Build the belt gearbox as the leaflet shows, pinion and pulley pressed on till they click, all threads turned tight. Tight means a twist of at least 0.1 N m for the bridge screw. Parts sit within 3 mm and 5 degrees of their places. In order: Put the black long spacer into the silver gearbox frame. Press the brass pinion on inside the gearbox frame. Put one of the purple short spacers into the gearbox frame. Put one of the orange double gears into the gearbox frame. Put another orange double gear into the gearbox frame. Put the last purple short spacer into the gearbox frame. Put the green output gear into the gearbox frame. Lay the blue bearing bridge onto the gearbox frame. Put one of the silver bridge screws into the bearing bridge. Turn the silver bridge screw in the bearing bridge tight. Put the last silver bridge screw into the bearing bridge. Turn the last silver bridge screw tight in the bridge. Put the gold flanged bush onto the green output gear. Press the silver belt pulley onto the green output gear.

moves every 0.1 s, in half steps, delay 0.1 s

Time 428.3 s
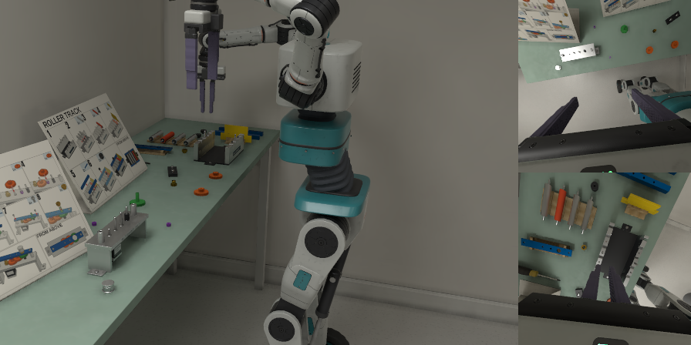C520 R455642802500600500600500494020e528568822 L469579618500600500527500596128e531530580

hold
hold
Le492508493
hold
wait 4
Le492508493
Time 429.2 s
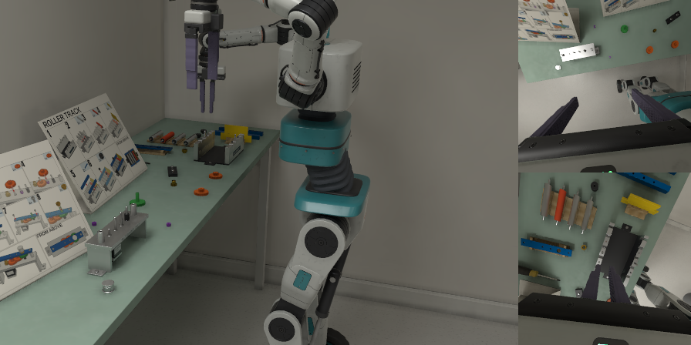C520 R455642802500600500600500494020e527568822 L469579618500600500527500596128e530531580

hold
hold
hold
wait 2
Le493508495
hold
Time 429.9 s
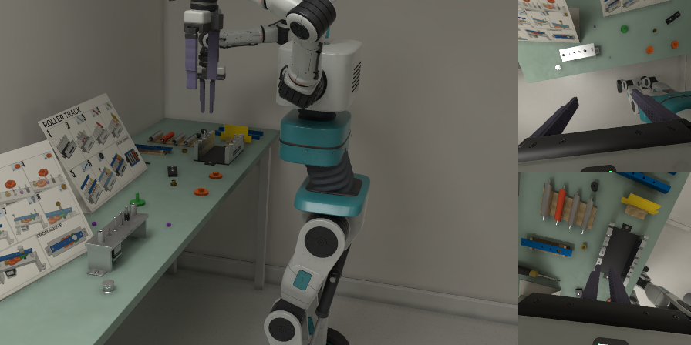C520 R455642802500600500600500494020e527568822 L468579618500600500527500596128e529532579

hold
hold
hold
hold
Le495506496
hold
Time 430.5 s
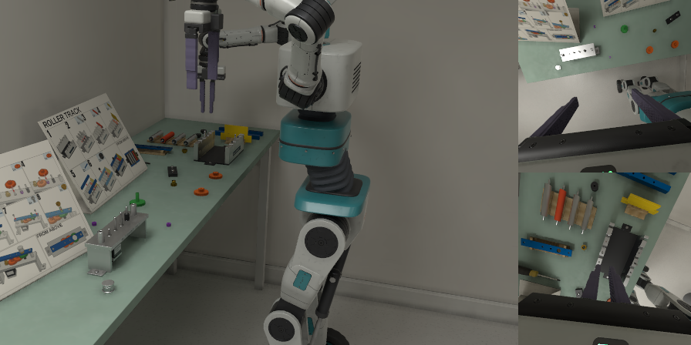C520 R455642802500600500600500494020e528568822 L468579618500600500527500596128e528533578

hold
hold
hold
Le514482514
Le527468525
Le524474522
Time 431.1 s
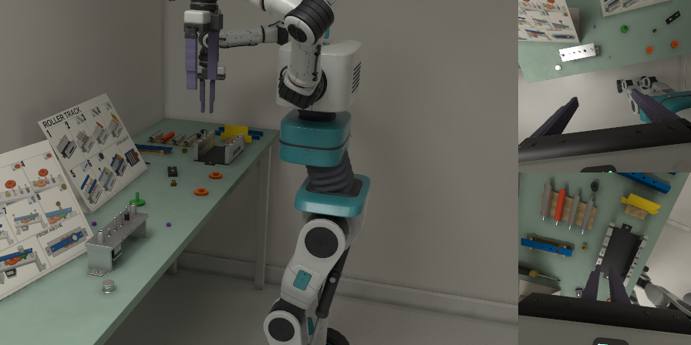C520 R455642802500600500600500494020e528568822 L468579617500600500527500596128e529533579

hold
hold
hold
hold
Le494506493
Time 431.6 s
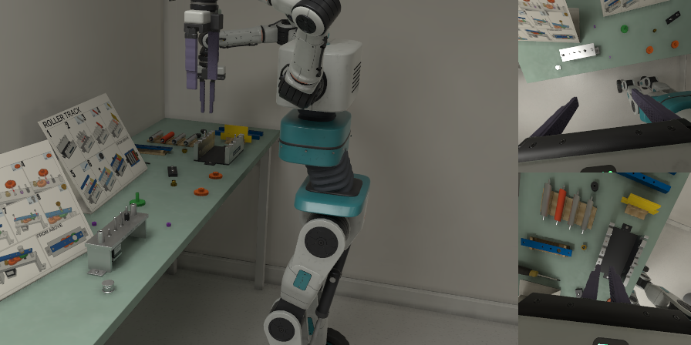C520 R455642802500600500600500494020e527568822 L468579617500600500527500596128e532529581

hold
hold
hold
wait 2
Le494508493
hold
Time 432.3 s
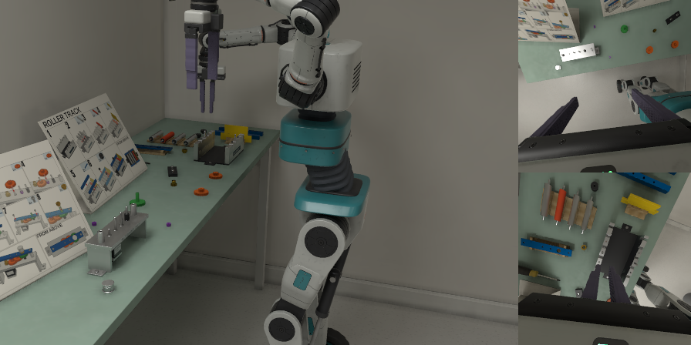C520 R455642802500600500600500494020e527568822 L468579618500600500527500596128e531530581

hold
hold
hold
Le494506493
hold
Le493508495
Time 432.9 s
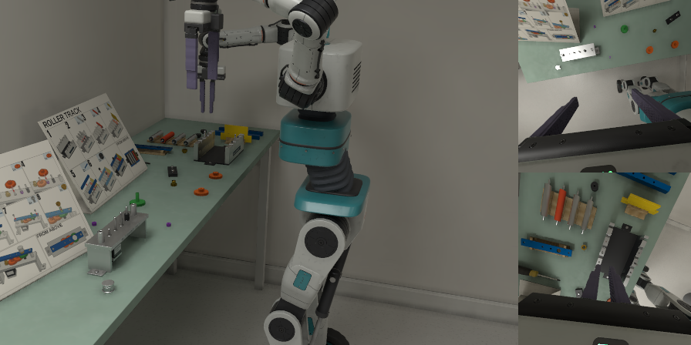C520 R455642802500600500600500494020e527568822 L469578618500600500527500596128e530532579

hold
hold
hold
hold
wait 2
Le494506493
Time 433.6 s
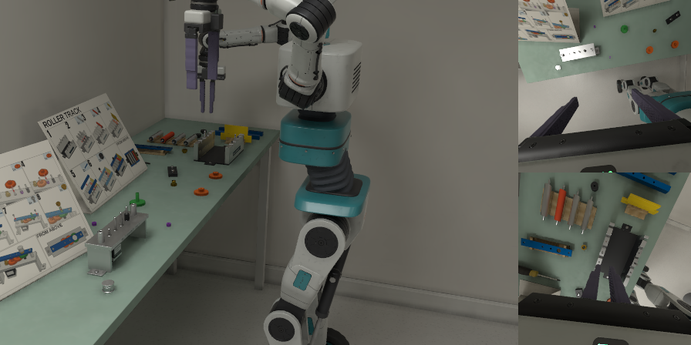C520 R455642802500600500600500494020e528568822 L468579618500600500527500596128e529533579

hold
hold
hold
hold
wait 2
Le493506495
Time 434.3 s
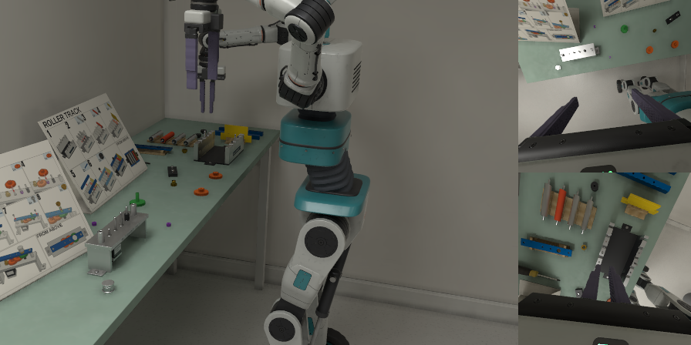C520 R455642802500600500600500494020e527568822 L469579618500600500527500596128e528533578

hold
hold
hold
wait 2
Le516482515
Le528470528
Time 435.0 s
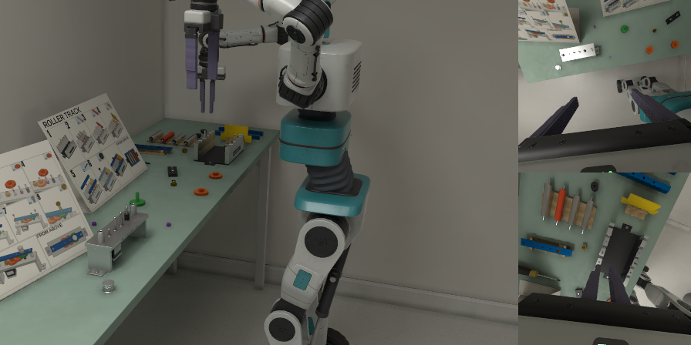C520 R455642802500600500600500494020e527568822 L468579618500600500527500596128e528534577

Le523474524
hold
hold
hold
hold
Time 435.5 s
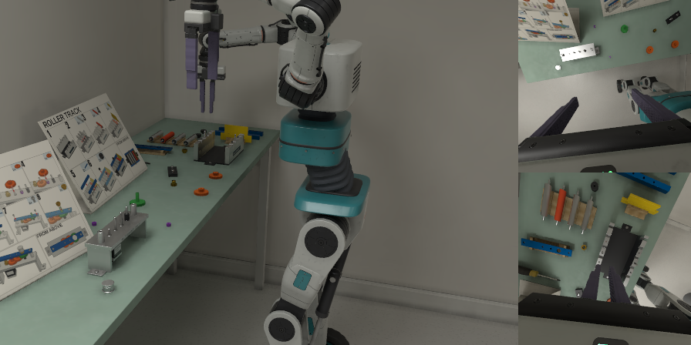C520 R455642802500600500600500494020e528568822 L468579617500600500527500596128e532529581

hold
hold
hold
Le494508493
hold
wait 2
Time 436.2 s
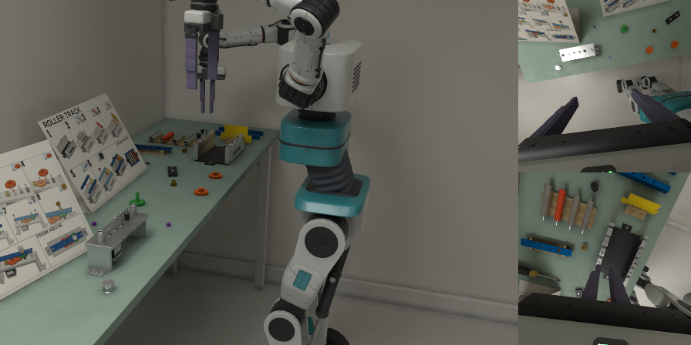C520 R455643802500600500600500494020e528568822 L468579618500600500527500596128e531530580

hold
hold
Le494506493
hold
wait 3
Le495506496
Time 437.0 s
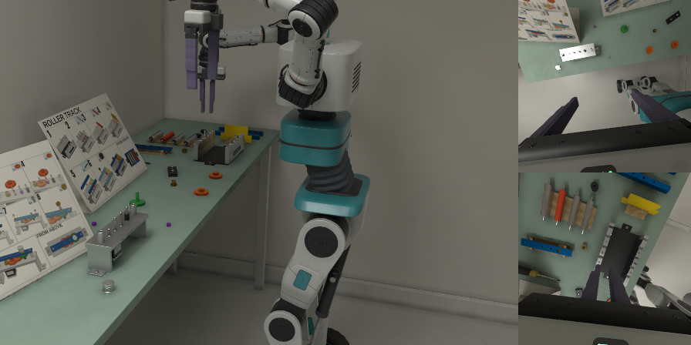C520 R455642802500600500600500494020e527568822 L469579618500600500527500596128e530531580

hold
Le494508493
hold
hold
hold
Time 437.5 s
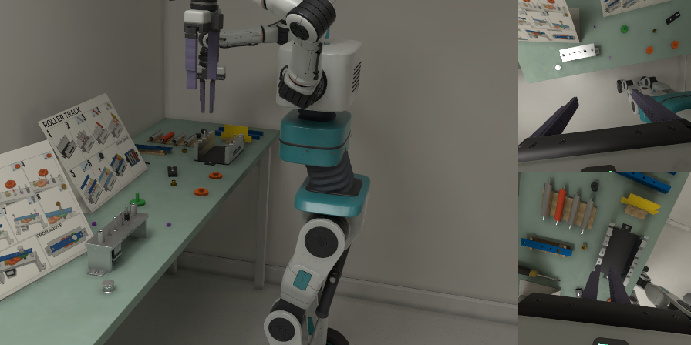C520 R455642802500600500600500494020e528568822 L468579618500600500527500596128e529533578

hold
Le495506496
hold
hold
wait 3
Le493506495
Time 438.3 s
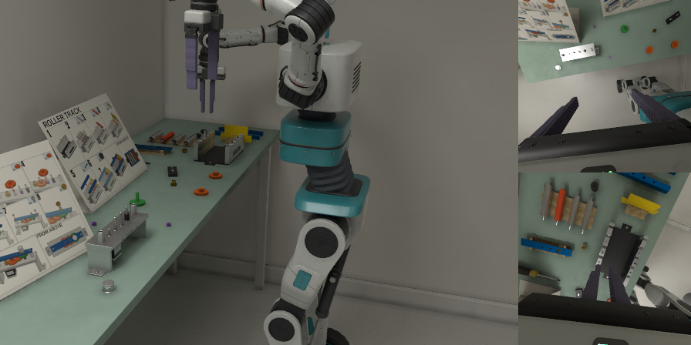C520 R455642802500600500600500494020e528568822 L469579618500600500527500596128e528533578

hold
hold
hold
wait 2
Le513484511
Le525470525
